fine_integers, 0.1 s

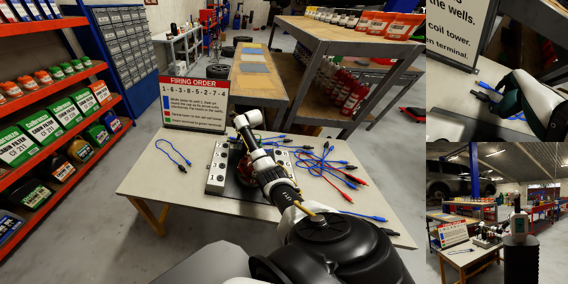R 577 -519 65, 9 22 -97, 69 -72 -10, 21, tips 15 22 124, 15 72 126, 6 43 74, -10 40 66, -22 39 60. Base. Head -30 42. Camera 77 -48 651, 62 -37 -69, -50 -87 1
57666,-51921,6521,-27556,-10894,-2461,2062,1481,2200,12414,1502,7184,12558,647,4339,7446,-1000,4002,6643,-2155,3899,5982,0,0,0,-5227,7354

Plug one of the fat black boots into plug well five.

58212,-50215,4794,-28602,-10957,-2009,2021,1439,2198,12438,1478,7166,12575,643,4339,7454,-1002,4006,6667,-2129,3902,6009,4,5,0,-5225,7354
